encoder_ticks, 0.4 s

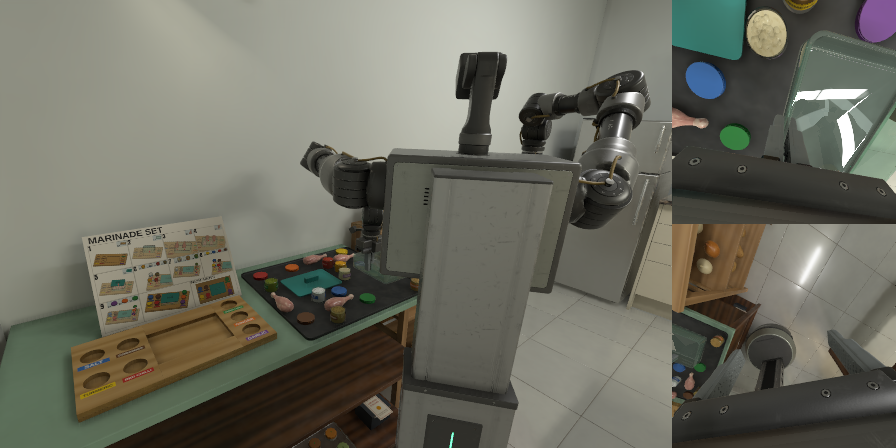R joints 133 25 -129 88 -74 39 145, 562 -279 1178, 0 0 -100, 0 -100 0, 110. L joints 95 33 -123 113 -61 -7 37, 452 249 860, -1 1 -100, 76 -65 -1, 4. Torso joints 765. Base. Camera -735 135 1402, 93 19 -30, 21 -98 3
3561,2334,585,3053,1202,2488,3700,110,3133,2418,645,3338,1359,1969,2466,4,765,0,0,2048

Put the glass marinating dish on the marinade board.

3560,2336,586,3056,1204,2484,3703,110,3193,2570,636,3464,1320,1953,2548,0,767,0,0,2048
